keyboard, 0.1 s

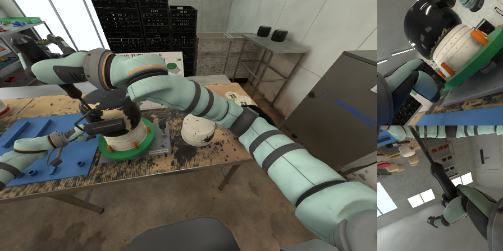R -262 74 248, -72 -35 60, -67 12 -73, 9, tips 13 12 105, 16 35 55, 5 33 55. L -379 445 352, 54 70 47, -53 71 -46, 0, tips 18 -37 67, 14 -43 105, 5 -36 62. Base. Head -11 40. Camera 1362, 2 74 68, 100 -3 0

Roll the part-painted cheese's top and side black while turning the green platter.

R> a6 r11 w22 k4 l1 z3
